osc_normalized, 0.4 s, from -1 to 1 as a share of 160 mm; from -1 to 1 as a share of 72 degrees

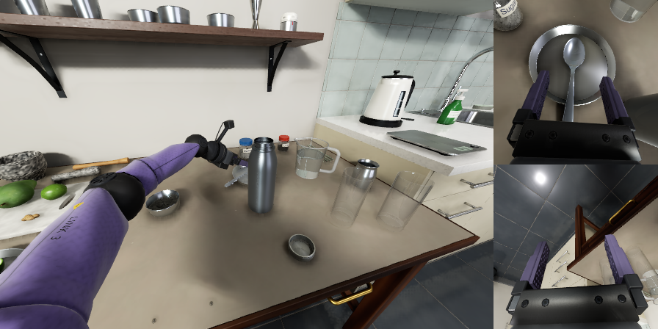R 321 -232 238, 0 0 -100, 0 100 0, 68. L 596 324 92, 79 -28 -54, -33 -94 1, 62. Camera 160 46 362, 76 44 -48, 50 -87 0

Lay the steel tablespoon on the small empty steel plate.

[0.000, 0.000, 0.000, 0.000, 0.000, 0.000, -1.00, -0.062, 0.019, 0.137, 0.000, 0.002, 0.002, -1.00]
